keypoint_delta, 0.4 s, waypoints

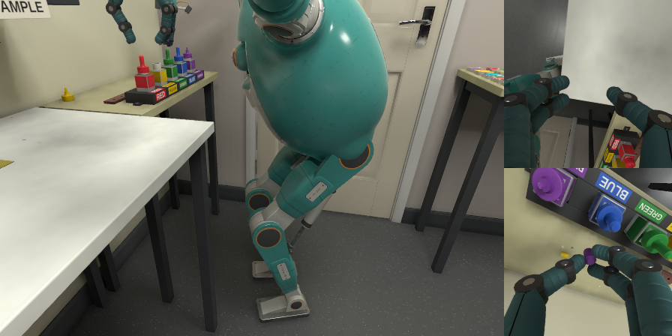R -317 101 1227, -14 99 -5, 30 0 -95, 3, tips 0 -11 145, 12 12 146, -12 6 145. L -200 41 620, 0 100 0, -100 0 8, 42, tips 0 30 146, 12 -29 147, -12 -29 146. Base. Camera 1056, 0 46 89, 100 -1 0

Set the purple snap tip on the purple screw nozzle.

R549500556504500496500500504t500502499i500496499m500502501 L501500500504499500495499501t500500500i500499500m500499501 B499500500
